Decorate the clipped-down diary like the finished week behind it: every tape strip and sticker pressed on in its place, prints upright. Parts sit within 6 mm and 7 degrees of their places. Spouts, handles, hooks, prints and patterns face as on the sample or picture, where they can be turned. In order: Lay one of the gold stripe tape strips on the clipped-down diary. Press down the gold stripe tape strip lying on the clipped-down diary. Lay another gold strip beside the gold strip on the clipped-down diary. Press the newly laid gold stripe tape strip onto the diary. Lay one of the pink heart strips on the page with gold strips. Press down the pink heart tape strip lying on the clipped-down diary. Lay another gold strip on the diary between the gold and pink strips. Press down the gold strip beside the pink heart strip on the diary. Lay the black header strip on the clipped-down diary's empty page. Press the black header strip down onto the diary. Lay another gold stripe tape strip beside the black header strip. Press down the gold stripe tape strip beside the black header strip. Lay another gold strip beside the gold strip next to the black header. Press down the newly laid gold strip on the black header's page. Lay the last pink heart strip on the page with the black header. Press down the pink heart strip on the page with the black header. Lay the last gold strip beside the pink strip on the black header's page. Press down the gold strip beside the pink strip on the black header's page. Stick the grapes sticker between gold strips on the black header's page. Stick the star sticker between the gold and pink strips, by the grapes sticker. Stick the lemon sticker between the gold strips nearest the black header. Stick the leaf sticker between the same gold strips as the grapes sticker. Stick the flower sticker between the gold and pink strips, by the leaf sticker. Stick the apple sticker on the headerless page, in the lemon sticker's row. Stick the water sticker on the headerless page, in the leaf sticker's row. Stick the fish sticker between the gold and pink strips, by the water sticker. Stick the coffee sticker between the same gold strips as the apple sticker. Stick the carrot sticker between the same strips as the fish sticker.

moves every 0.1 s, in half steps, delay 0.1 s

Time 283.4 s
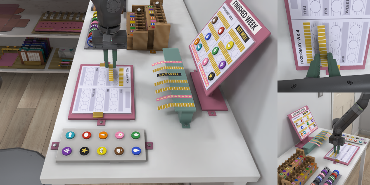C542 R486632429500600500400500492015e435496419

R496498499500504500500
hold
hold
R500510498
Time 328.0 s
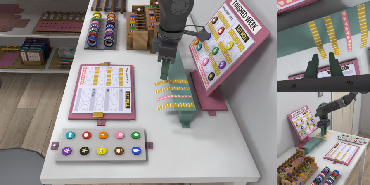C542 R531618401500600500485500401022e454507401

R505502505500470500500
R502500502500482500500
hold
hold
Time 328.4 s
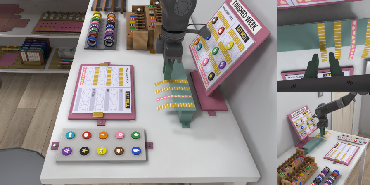C542 R533619402500600500503500400022e455509401

hold
R498508500
R498518500
R498522500
R498522500
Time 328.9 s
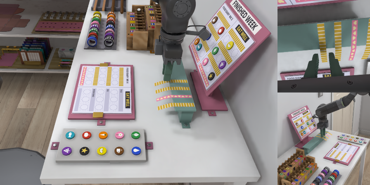C542 R533621402500600500503500400022e456510401

R498518500
R498512500
hold
R498500500
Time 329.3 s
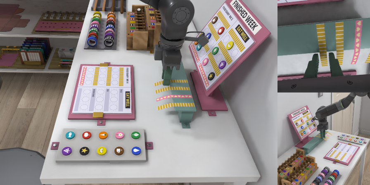C542 R533625402500600500503500400022e457512402

R498500500500498500495
hold
R500498500
hold
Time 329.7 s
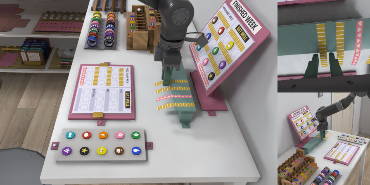C542 R533625402500600500504500400022e457512402

R498498500500502500495
R498498500500502500495
hold
hold
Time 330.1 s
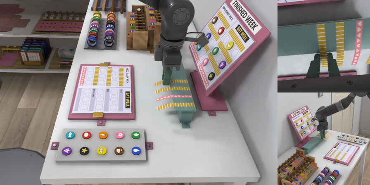C542 R533625402500600500503500400015e457512402

R498498498500500498495
R498488498
R496478499500500500500
R496470499500504500500
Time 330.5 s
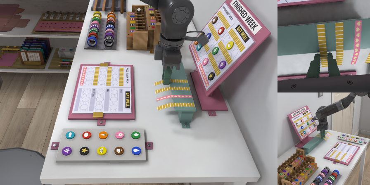C542 R533624402500600500503500400015e457511402

R494472499500510500500
R486476498500522500500
R480482499500530500500
R472488499500536500500
